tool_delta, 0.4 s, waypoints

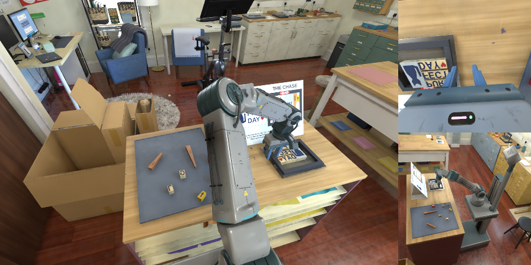R 327 634 559, 0 100 0, -96 0 -28, 36. Base. Camera 720, 0 67 75, 100 0 0

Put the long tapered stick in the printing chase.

R468614501500500500486 B500500500
